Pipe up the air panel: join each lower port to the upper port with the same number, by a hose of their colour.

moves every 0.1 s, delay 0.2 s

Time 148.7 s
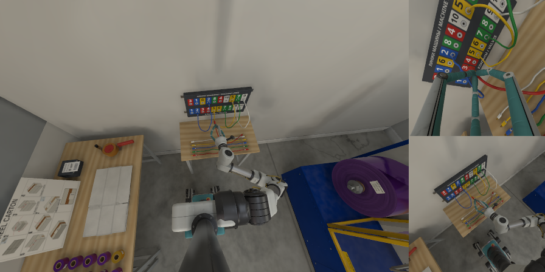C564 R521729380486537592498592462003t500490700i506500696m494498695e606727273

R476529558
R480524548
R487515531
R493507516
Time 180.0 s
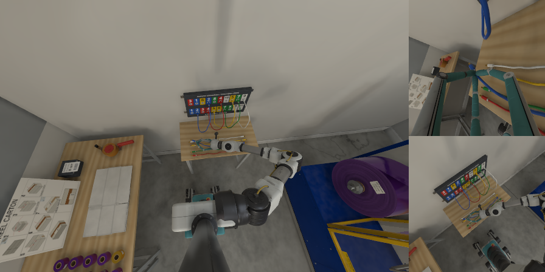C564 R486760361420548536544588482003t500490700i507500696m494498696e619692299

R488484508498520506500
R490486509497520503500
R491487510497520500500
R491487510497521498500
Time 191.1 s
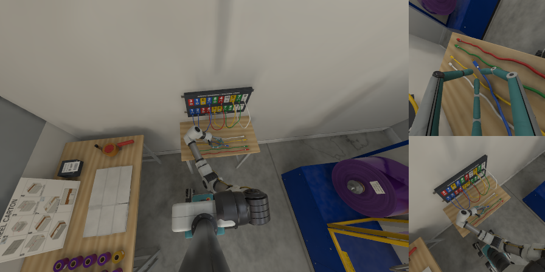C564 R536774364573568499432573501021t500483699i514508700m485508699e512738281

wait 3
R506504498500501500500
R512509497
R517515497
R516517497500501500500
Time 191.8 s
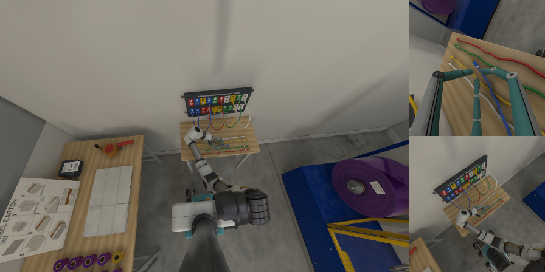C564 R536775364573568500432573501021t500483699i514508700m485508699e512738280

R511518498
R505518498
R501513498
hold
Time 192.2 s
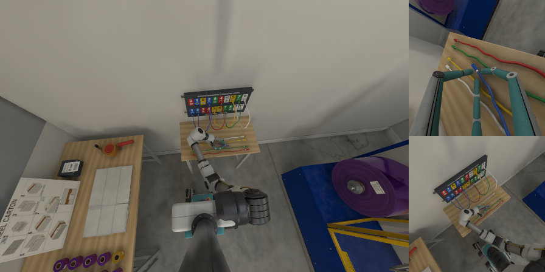C564 R542780364573568498432573502021t500483699i514508700m485508699e515740279

R499502499
Ri501503500m500503501
Ri501504500
Ri501505501m500504501
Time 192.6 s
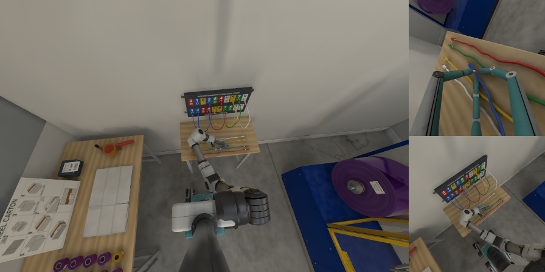C564 R542783364573568498432573502019t500483699i514505699m486506699e515740279

Rt500508500i474488489m526488489
hold
Ri480490490
hold
hold
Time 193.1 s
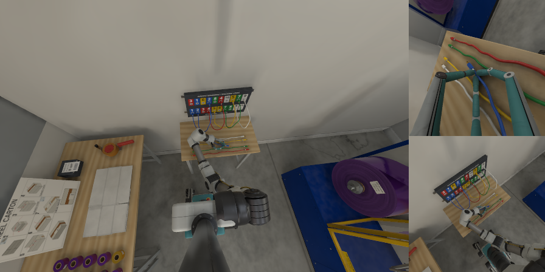C564 R542784364573568498432573502005t500487700i507500696m493500696e515740279

hold
hold
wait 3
R497488499
R494477500
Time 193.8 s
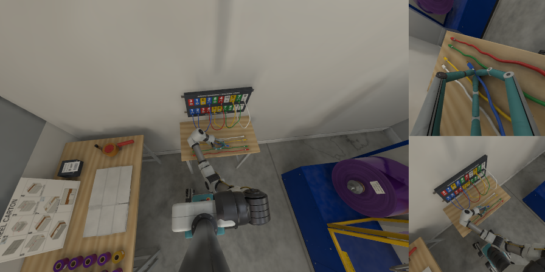C564 R542784364573568498432573502005t500487700i507499696m493500696e515740279

R491468501
R490468501
R492476500
hold
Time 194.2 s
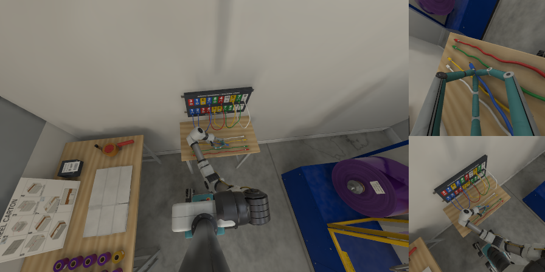C564 R540777364573568498432573502005t500487700i507499696m493500696e514740280

hold
hold
hold
R496496497501492499500
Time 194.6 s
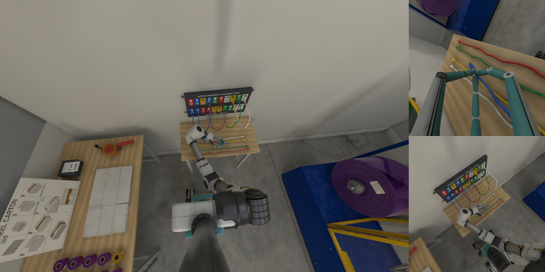C564 R539773364573568498432573502005t500487700i507499696m493500696e513738281

R492492495502484498500
R487486492503474497500
R482479490504468496500
R477467490503464496500
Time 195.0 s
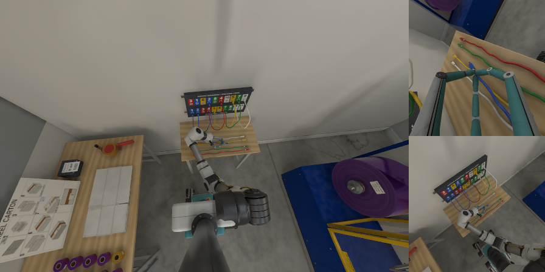C564 R538772364574567507433574496005t500487700i507499696m493500696e514740278

R472456490503463495500
R468444490502464495500
R465437490501466495500
R464433490501468495500
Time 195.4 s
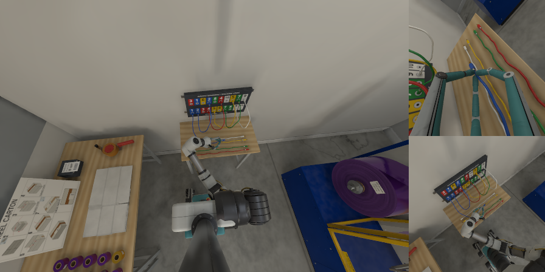C564 R530761364567564538442577473005t500487700i507499696m493500696e520747264

R465431490501468496500
R466432490502467497500
R468432491502466498500
R468432493503465498500
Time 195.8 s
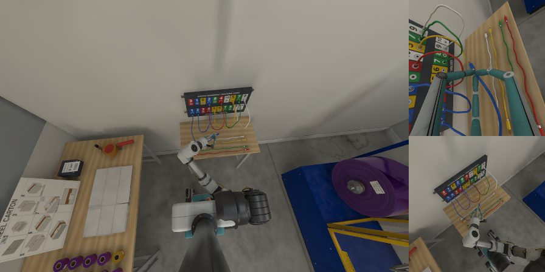C564 R518739362551560561460580455005t500487700i507499696m493500696e524748260

R468432496505464498500
R467434501506463498500
R467439509507463498500
R470456523507466498500
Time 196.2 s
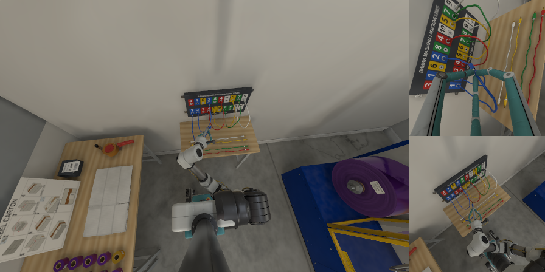C564 R505717362524557579481582446005t500487700i507500696m493500696e524748265

R475476537506471499500
R482500552505478499500e533499525
R488516561504484500500e546499526
R491527567503490500500
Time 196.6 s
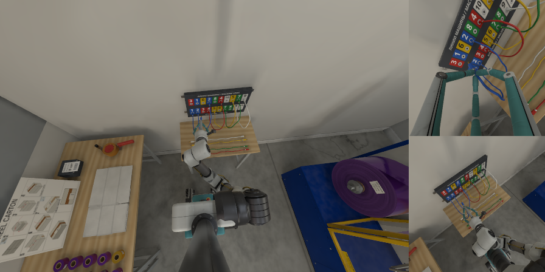C564 R494703371494551586503586449005t500487700i507500696m493500696e526745275

R492530569
R493528562
R494523551e507493516
R496515533
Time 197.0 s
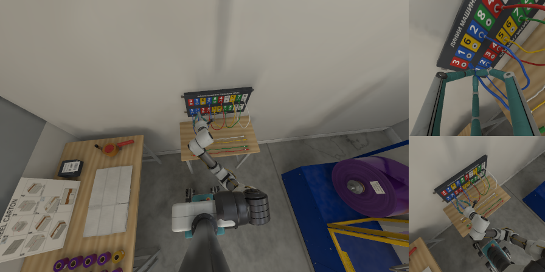C564 R490711393484549586509587452005t500487700i507499696m493500696e538744284

R497507517
R498502505
hold
hold
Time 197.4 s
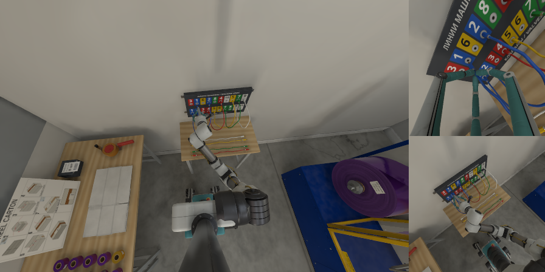C564 R489716404484549586509587452005t500487700i507499696m493500696e539742288

R500500499
hold
hold
R499499499
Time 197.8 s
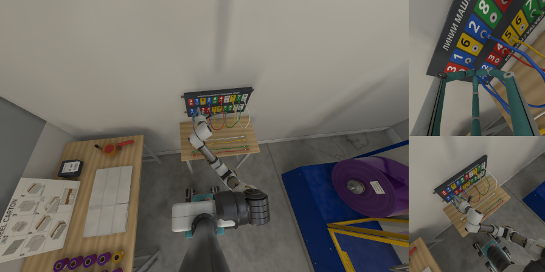C564 R489716404484548586509588452005t500487700i507499696m493500696e539742288

hold
hold
R499498502
R500497504
R500497505
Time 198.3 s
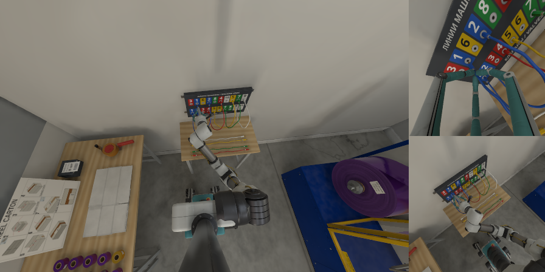C564 R489716404484548586509588452005t500487700i507499696m493500696e539742288

R499499505
R498500504
R497501504
R497500505
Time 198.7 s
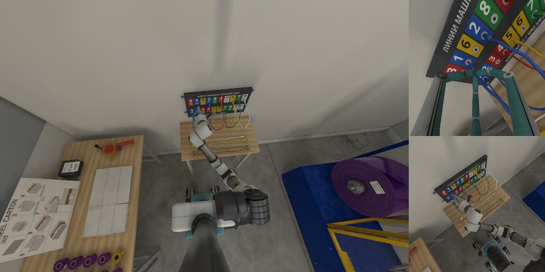C564 R489716406484548586509587452005t500487700i507499696m493500696e540742289

R497500505
R498499504
hold
hold
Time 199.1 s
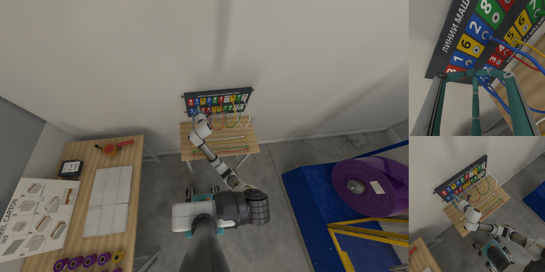C564 R489716407484548586509587452005t500488700i507500696m493500696e539741290

hold
R499501502508500501500
R499503503515500502500e514513476
R499506503521500502500t500506499
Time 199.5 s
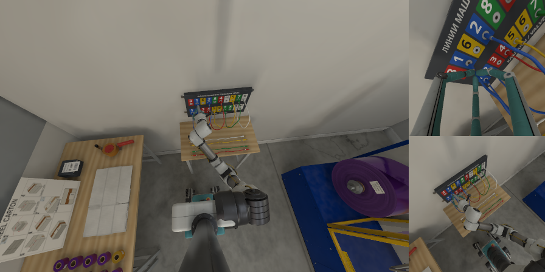C564 R488716408484548586508588453005t500488700i507500696m493500696e539741291

R499505503524500502500t500509499
R499506504524500502500t500511498
R498506504523499503500t500505499
R497504507517499502500t500502499
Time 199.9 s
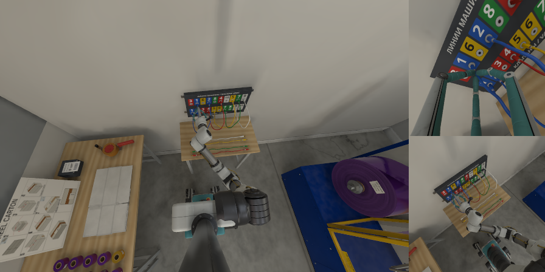C564 R489717410484528595506596473003t500490701i507501696m494501696e544746282

R497503511t500503498
R497501514t500505497e495499503
R498500516t500507497
R498500516t500509497
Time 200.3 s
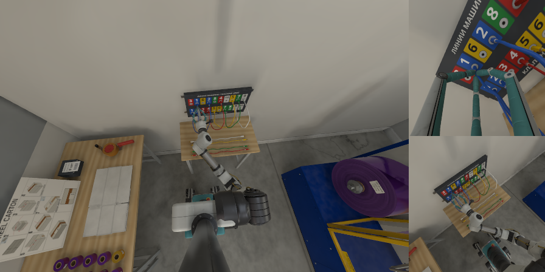C564 R488717412482511598504599490004t500489700i507501695m494501695e546749275

Rt500511498
R498500513t500510499
hold
Rt500509499
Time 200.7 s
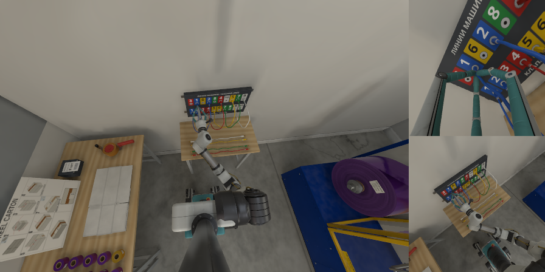C563 R488717414482510598504599491003t500490699i507501694m494502695e545748276

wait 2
Rt500507498
R499502508t500507497
R500502501t500506497
R500502496
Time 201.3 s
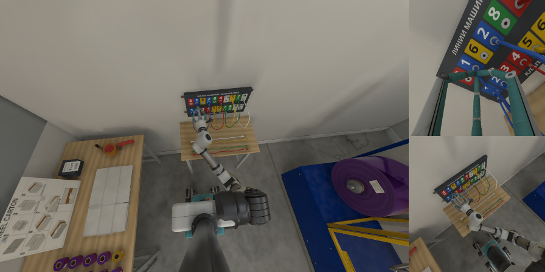C563 R488716414482510598504599491002t500492700i507503695m494503695e545748277

R500501494t500504499
R500500495t500502499
R500500496t500502499
hold
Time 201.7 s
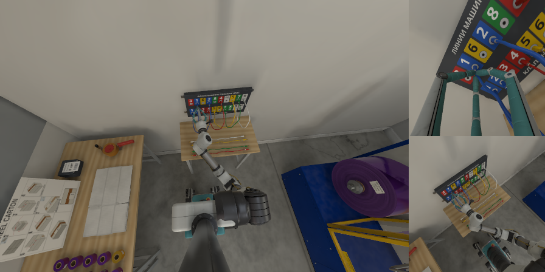C564 R488717411482510598504599490003t500489700i507500695m494500695e546749273

hold
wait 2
Rt500497500i507510505m493510505
R500498495t500494499i510513505m489512505
R502495481i511513505m488513505
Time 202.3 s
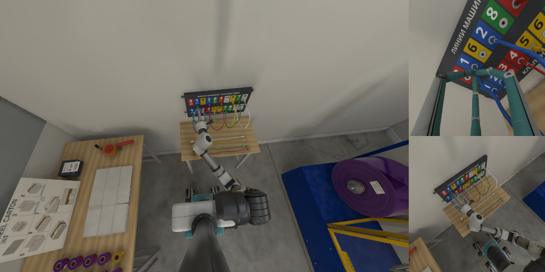C564 R489717410482510598504599490005t500488700i507499695m494499695e547749272

R503490464t500498500i504504501m495504501
R506487444500498499500i499498499m501499499e517508465
R508485430499496498500i498497499m503497499e524508458
R509486423498494497500e533506454
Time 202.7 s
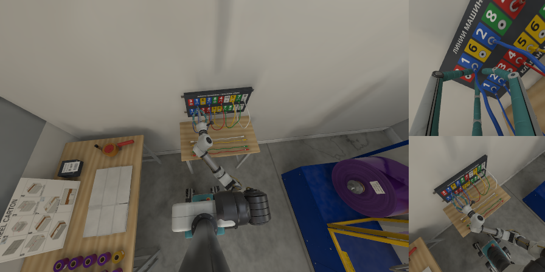C564 R489716405482510598504599490027t500482699i517512700m482512701e548750269

R510489421498492497500e538503453
R509496425501493496500e538501446
R508504432504495495500e534498438
R505510445509498495500
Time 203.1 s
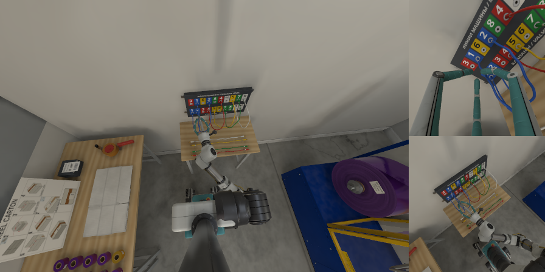C564 R492712382477512597507599489022t500483700i515509699m485509700e557752255

R504515457511499496500
R502519468512497497500
R501522475511494498500
R501523480510490499500
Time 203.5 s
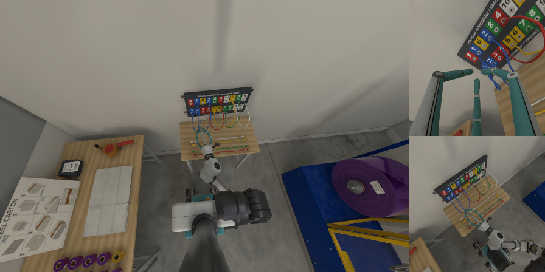C564 R494714363474507596513599496022t500483700i515509699m485509700e566751235

R501523483508486500500
R502523487504483500500
R503523489501481500500
R503523492498477499500
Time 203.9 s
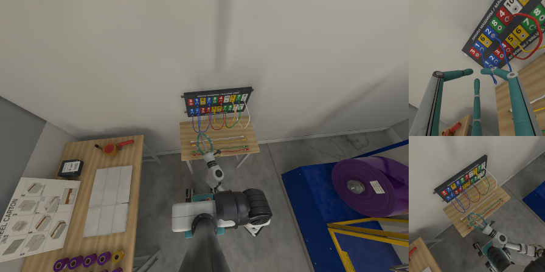C564 R494720356465496594514599509022t500483700i515509699m485509700e572747220

R504524493495473498500
R504524494492470497500
R505524496489469495500
R504523497487469493500
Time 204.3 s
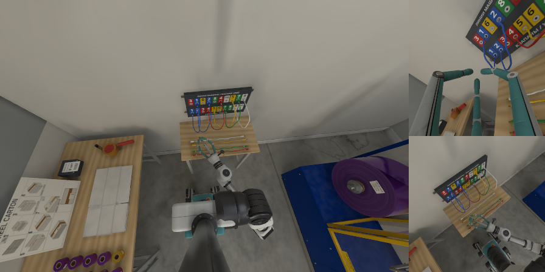C564 R494730352440498580512599511022t500483700i515509699m485509700e593740224

R503524498485469489500
R502524498485472486500
R502524499485475483500
R502524497487480481500
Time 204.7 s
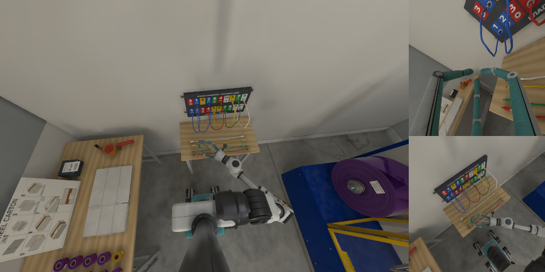C564 R493737349419511557516599503022t500483700i515509699m485509700e612728242

R501524497489482479500
R500527495492484477500
R499532496494483475500
R498540497495481475500
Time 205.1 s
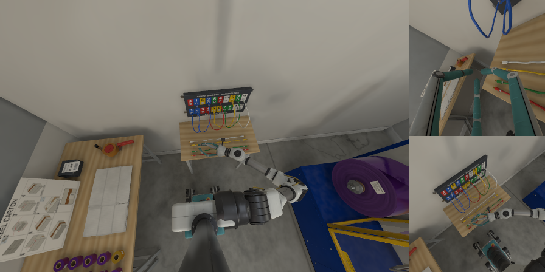C564 R492747346412535532535594495022t500483700i515509699m485509700e625709268

R498547499495478477500
R498548501494477482500
R498543502494478487500
R498528501495484492500
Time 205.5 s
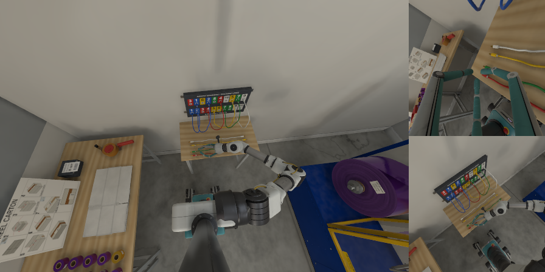C564 R493762343420559512559581499022t500483700i515509699m485509700e622703284

R498515500
hold
hold
hold
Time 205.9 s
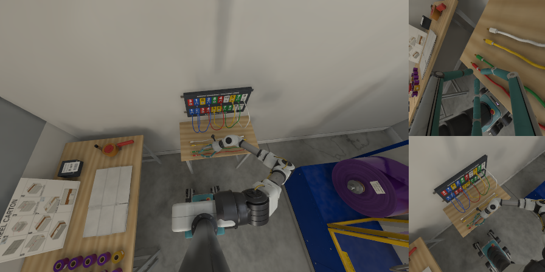C564 R493774342427568492567574507022t500483700i515509699m485509700e613708292

hold
hold
R499499499
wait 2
R492504498
R485509496
R479515495
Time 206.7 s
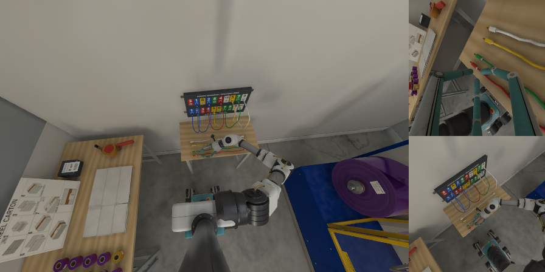C564 R493775343427568492568573507022t500483700i515509699m485509700e613708293

R479518496500501499500
R485520497
R492519498
R497513499
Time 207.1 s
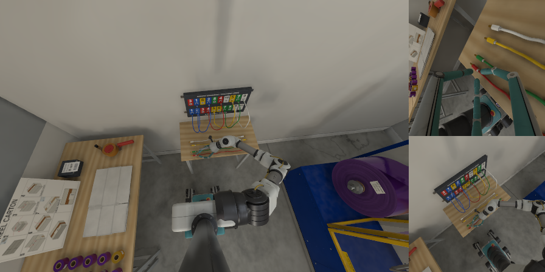C564 R488779342427568491568573507022t500483700i515509699m485509700e609711294

R499507499
hold
hold
Ri501504502m500504501
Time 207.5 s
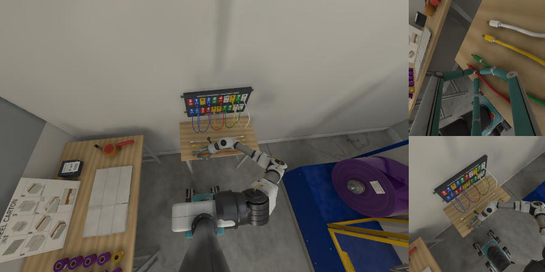C564 R486783342427568492568573507020t500483700i514506699m485506699e607714295

Rm500505501
Rt500509500i474488489m526489489
hold
hold
Rt500507499
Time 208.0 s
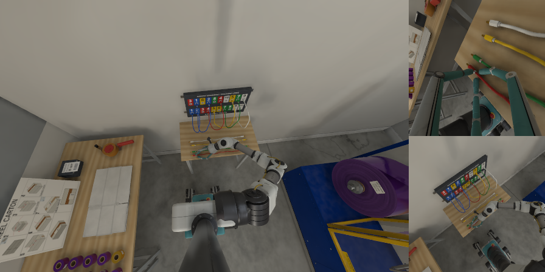C564 R486784342427568492568573507008t500485700i508504697m492504697e607714295

Rt500510498
Rt500512497
Rt500514495
Rt500516494
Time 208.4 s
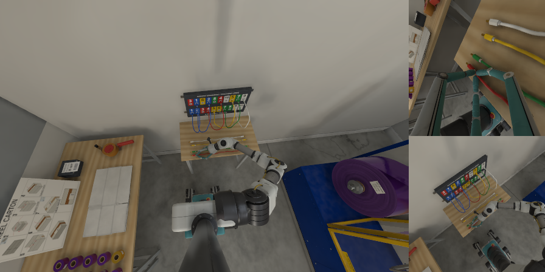C564 R486784342427568492568573507004t500489701i507501697m493501696e607714294

Rt500517493
Rt500516493
hold
Rt500511496
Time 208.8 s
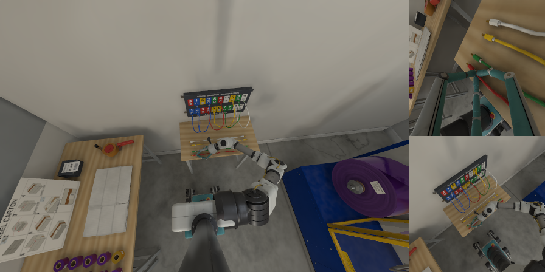C564 R486784342427568492568573507002t500492699i507502697m494502696e607714294

Rt500502500
Rt500499501
R500497499t500499501
R502488499t500499501
R504478500t500499501
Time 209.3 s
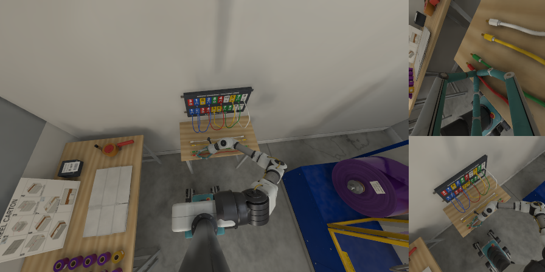C564 R486784342427568492568573507001t500493698i508502697m495502696e607714294

R507469500
R507468500
R505476500
R503487499
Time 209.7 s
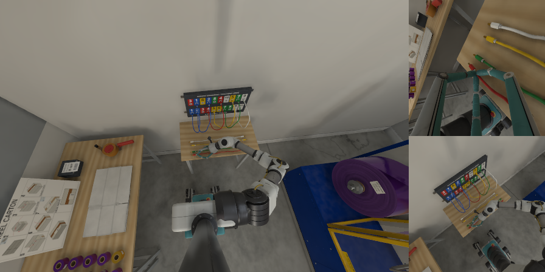C564 R488779342428568492568573507001t500492699i508501697m495501696e609711294

hold
hold
R499498499
hold
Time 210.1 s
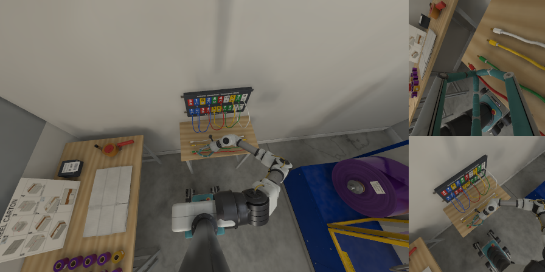C564 R489773342428568492568573507001t500492699i508501697m495501696e612708294

R500497499501504501500
R501495498501510501500
R503492497501516502500
R503489496501520502500
R504485497500522504500
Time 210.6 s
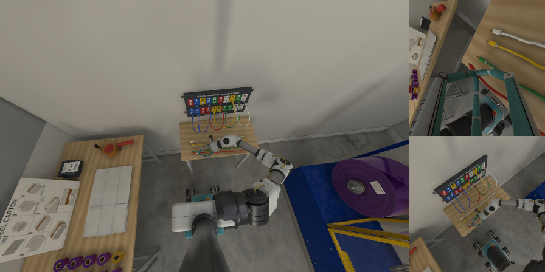C564 R490773342427568495568573504001t500492699i508501697m495501696e613708293

R505481499500523505500
R507474501499523510500
R509465506498523516500
R510461508499521521500
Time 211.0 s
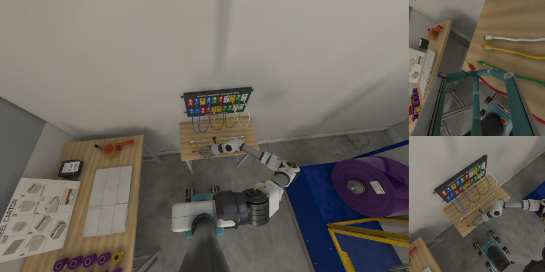C564 R491769343426565513564576489001t500492699i508501697m495501696e619705288

R510463509501519522500
R509467508504517521500
R507470508506518519500
R507472508507519517500
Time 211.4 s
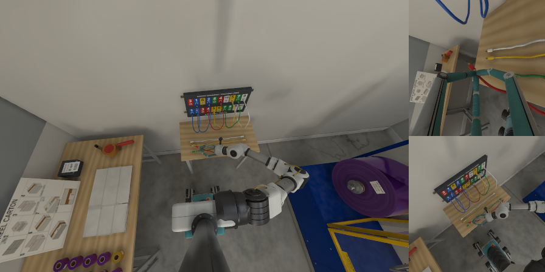C564 R494756346419550531544586474001t500492699i508501697m495501696e626701278

R505473507509521514500
R503475506509521511500
R500476505508520508500
R498478505506519506500
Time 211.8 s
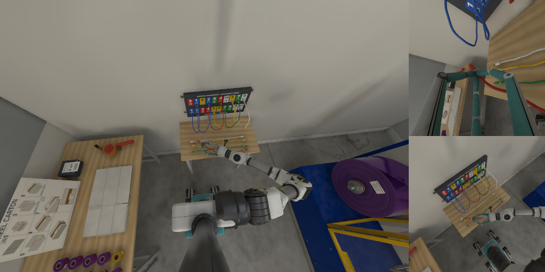C564 R497746351419531551520594474001t500492699i508501697m495501696e627706266

R498479504505519504500
R500480505505519502500
R500481505504520501500
R500481507503521499500
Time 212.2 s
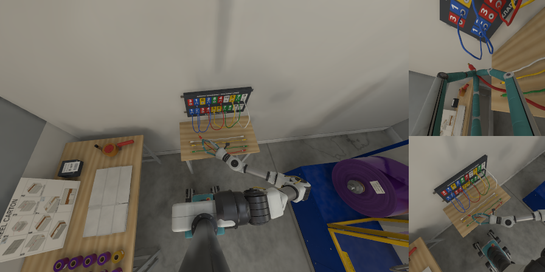C564 R498739354431520569507597479001t500492699i508501697m495501696e627707266

R500481508501521498500
R500480510499521497500
R500481511497521496500
R499482514495520495500
